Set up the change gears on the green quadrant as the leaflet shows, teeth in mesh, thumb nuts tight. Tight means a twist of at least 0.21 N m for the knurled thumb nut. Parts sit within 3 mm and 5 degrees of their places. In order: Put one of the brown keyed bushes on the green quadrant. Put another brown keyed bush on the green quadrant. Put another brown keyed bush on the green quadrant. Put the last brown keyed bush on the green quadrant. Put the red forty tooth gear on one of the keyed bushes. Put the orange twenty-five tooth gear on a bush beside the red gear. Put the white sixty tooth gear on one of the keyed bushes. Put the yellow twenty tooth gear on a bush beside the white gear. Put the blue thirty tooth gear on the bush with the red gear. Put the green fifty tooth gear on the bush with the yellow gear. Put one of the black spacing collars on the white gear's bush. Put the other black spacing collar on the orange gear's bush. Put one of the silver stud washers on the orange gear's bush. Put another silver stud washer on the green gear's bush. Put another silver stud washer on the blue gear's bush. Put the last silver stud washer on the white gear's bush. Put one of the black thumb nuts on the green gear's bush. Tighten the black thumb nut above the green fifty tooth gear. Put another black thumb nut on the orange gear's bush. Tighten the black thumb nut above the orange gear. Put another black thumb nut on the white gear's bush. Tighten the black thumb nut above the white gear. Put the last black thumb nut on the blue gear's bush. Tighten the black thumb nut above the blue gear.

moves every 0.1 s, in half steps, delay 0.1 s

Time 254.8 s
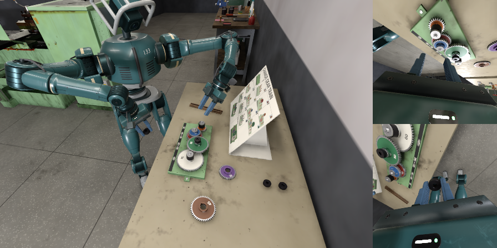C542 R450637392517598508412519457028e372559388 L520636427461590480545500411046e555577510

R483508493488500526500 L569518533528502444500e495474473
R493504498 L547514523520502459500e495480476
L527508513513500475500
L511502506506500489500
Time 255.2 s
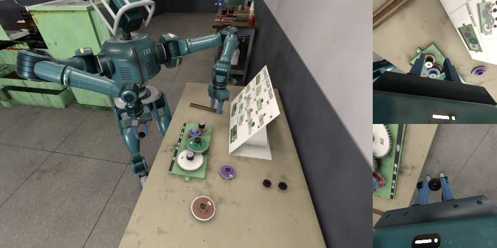C542 R447639390501600500410501456028e377557389 L533639433496600498545500410046e554573505

hold
hold
hold
hold
hold
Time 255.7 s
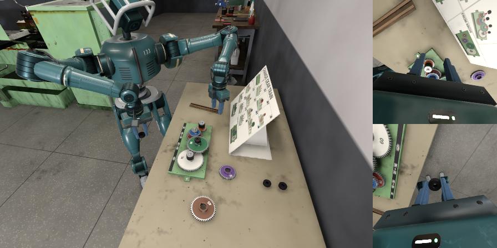C542 R447639390501600500410501456028e377557389 L533640434499600499544500410046e554573505

B500499501
B500498505
L500500500 B500495510
B500492515
B500490519
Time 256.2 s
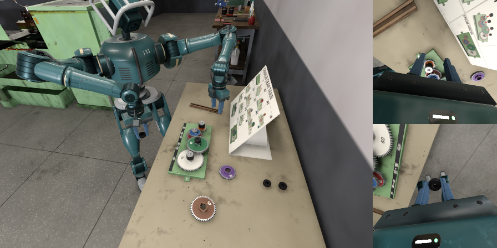C542 R448639390501600500412501453028e378557386 L533640436499600499547500412046e552573508

B500488524
B501485529
B501482535
B501480539
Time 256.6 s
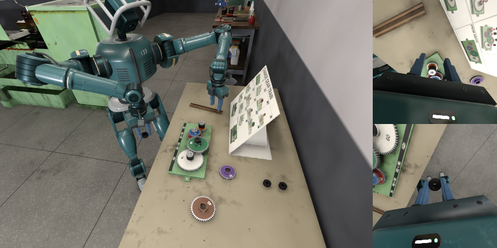C542 R452639390501600500416501446028e382557380 L533640443499600499554500416046e545573516

B501478543
B501476547
B501474551
B501472554
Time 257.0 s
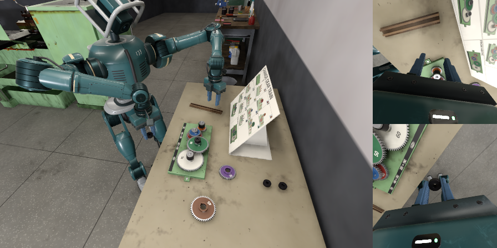C542 R457639390501600500425501434028e390557370 L530640454499600499566500425046e531573528

B501470558
B502469562
B502467565
B502466567
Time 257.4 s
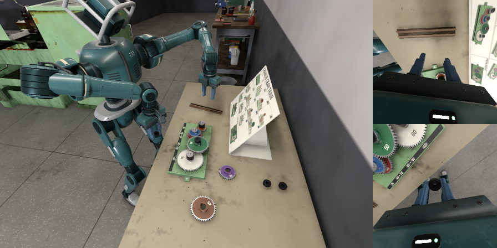C542 R465639391501600500438501421028e402557359 L524640468499600499579500438046e512573541

B502465569
B503464571
B503462573
B503462574
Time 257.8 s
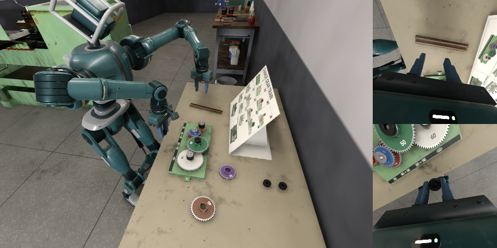C542 R473639394501600501457501410028e419557349 L514640482499600499590500457046e486573550

B502461575
B502461577
B503461577
B503461577
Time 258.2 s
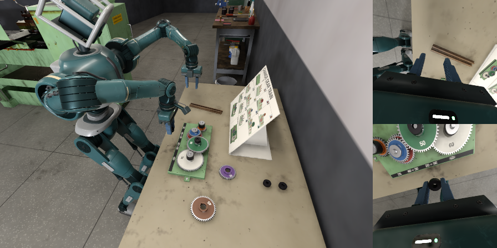C542 R480639399501600501479501402028e438557343 L500639494500600498598500479046e457573555

B503461577
B503461577
B503461576
B502462574
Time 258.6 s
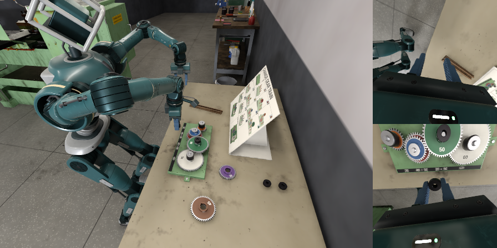C542 R487639406500600501503501400028e459557342 L484640503500600498600500503046e427573552

B502463572
B502464571
B502465569
B502466566
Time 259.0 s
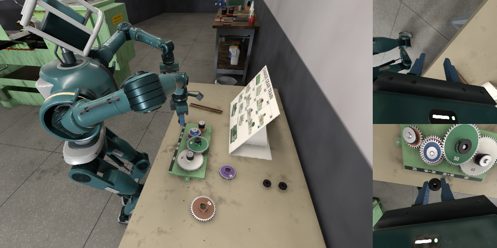C542 R491639414500600501525501403028e478557345 L467640507500600499597500525046e401573543

B502468563
B502469560
B502471557
B501473553
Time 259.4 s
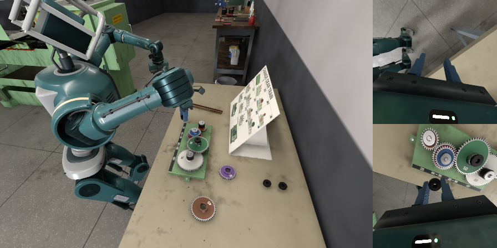C542 R493639421500600501542501409028e493557351 L452640508501600499591500542046e381573531

B501475549
B501477546
B501479542
B501481537
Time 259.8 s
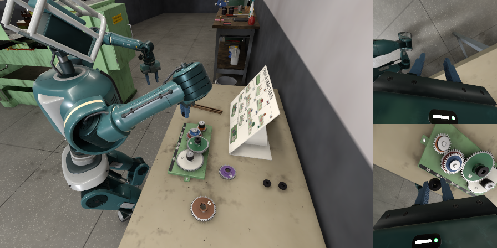C542 R494639427500600501555501416028e504557357 L441640507501600499584500555046e367573519

B500483532
B500486528
B500488523
B500491518
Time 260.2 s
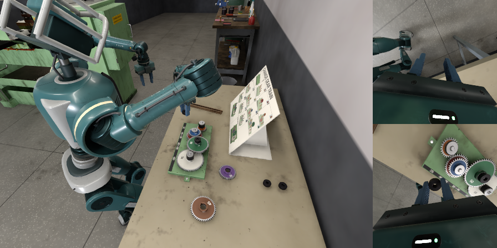C542 R494639430500600501562501421028e510557362 L434640506501600499578500562046e360573511

B500493513
B500496508
hold
hold
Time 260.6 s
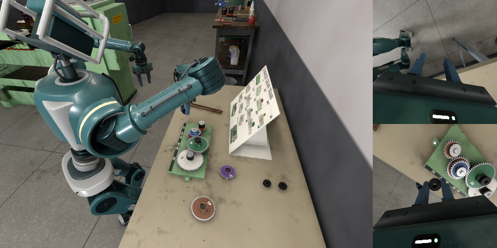C542 R494639431500600501564501423028e512557363 L432640505501600499577500564046e357573508

hold
R502500499500486500500
R506502499500468500500
R511502499500450500500
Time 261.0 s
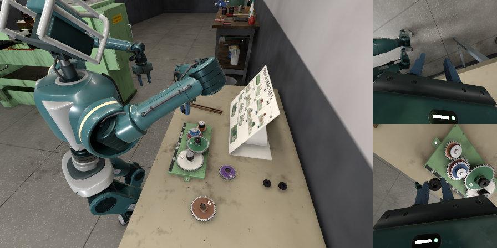C542 R495639431500600501572501431028e513558363 L432640505501600499577500564046e358573509

R512502498500434500500
R512502496502424499500
R512502498502422499500
R512504498500422500500e506512495
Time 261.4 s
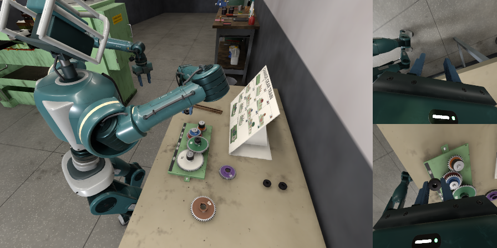C542 R497639430500600501598501479028e515562361 L432640505501600499577500564046e358573509

R514504497500422500500
R514504497500420500500
R514502497502422499500
R514502497501422497500
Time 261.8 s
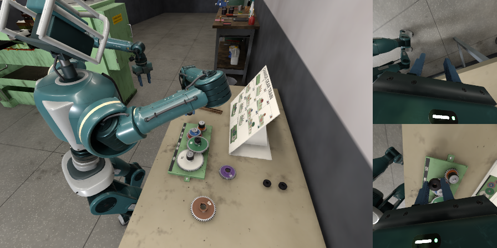C542 R501640430500600501593500538028e517566359 L432640505501600499577500564046e358573509

R512504496499422498500
R512502498500420500500e504512495
R514502497500420500500e503508494
R514504497500422500500e503510494
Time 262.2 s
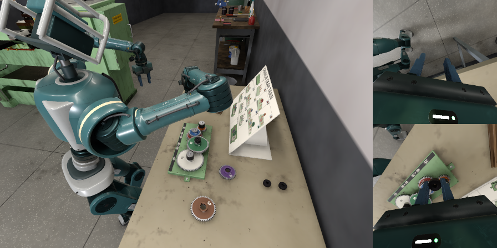C542 R504641429500600501555499584028e518568357 L432640505501600499577500564046e358573509

R514504497500422500500e504514495
R514502497500422500500e505514493
R514502497500422500500e503510494
R512504498500420500500
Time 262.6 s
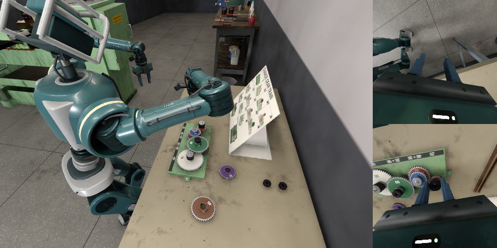C542 R507642429500600501498499600028e519571356 L432640505501600499577500564046e358573509

R512504498500420500500
R514502497502422499500
R516504496502424499500
R520510494499426498500e503508496
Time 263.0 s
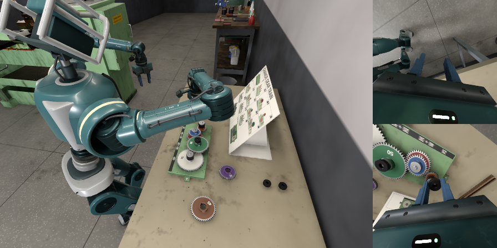C542 R510642428500600501442499582028e520574354 L432640505501600499577500564046e358573509

R524516494499436498500e503508496
R525518496500458500500
R521518496500480500500
R512512496
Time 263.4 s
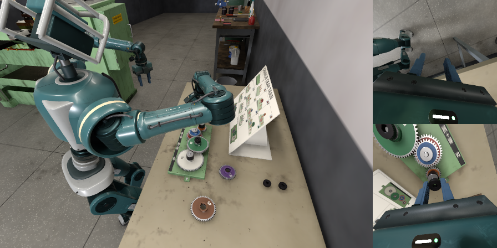C542 R515646427500600501419500558028e520577353 L432640505501600499577500564046e358573509

hold
hold
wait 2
R498508501
R498518501
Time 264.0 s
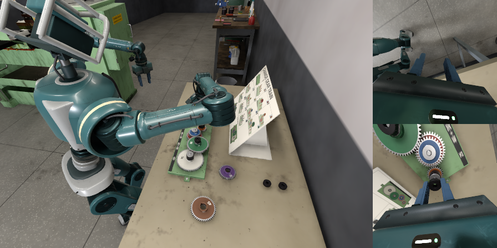C542 R515647427500600501418500558028e521577353 L432640505501600499577500564046e358573509

R500518500
R502514499
hold
hold
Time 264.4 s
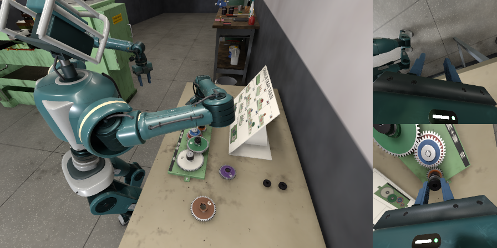C542 R515650427500600501418500558028e521578354 L432640505501600499577500564046e358573509

hold
R500504500500548500500
R500504500500598500500
R500504500500614500500e498492501
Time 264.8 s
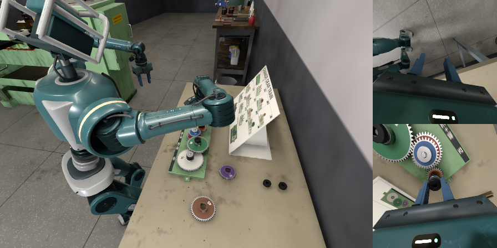C542 R515650427500600501444500583028e521578354 L432640505501600499577500564046e358573509

R500504500500616500500
R500504500500616500500
R500502500500618500500e498490501
R500502500500618500500
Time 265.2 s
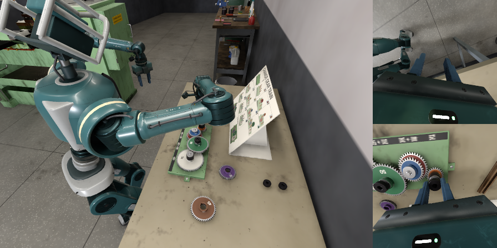C542 R515650427500600500527499596028e520576354 L432640505501600499577500564046e358573509

R500502500500616500500e497488504
R500502500500614500500
R500502500500616500500
R500502500500616500500e497490504
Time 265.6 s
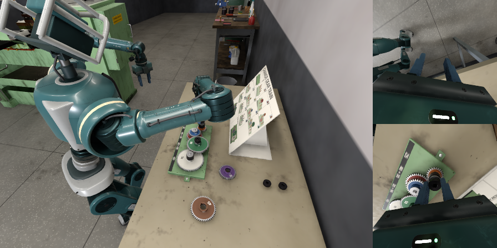C542 R515650427500600500592500540028e520574355 L432640505501600499577500564046e358573509

R500502500500616500500
R500502500500616500500
R500502500500616500500e496484505
R500502500500614500500
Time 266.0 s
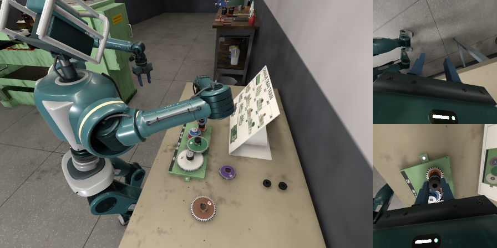C542 R515650427500600501589500455028e519572356 L432640505501600499577500564046e358573509

R500502500500614500500
R500502500500614500500
R500502500500616500500e495486507
R500502500500616500500
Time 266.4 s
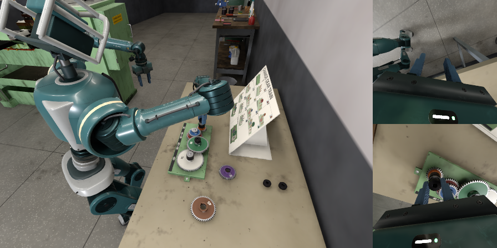C542 R515650427500600501523501403028e518569357 L432640505501600499577500564046e358573509

R500502500500616500500
R500502500500616500500
R500502500500614500500e500500500
R500502500500614500500
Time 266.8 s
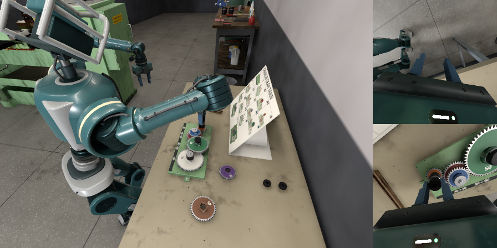C542 R515650427500600501440501420028e518567357 L432640505501600499577500564046e358573509

R500502500500608500500
R500500500500566500500
R500500500500524500500
hold
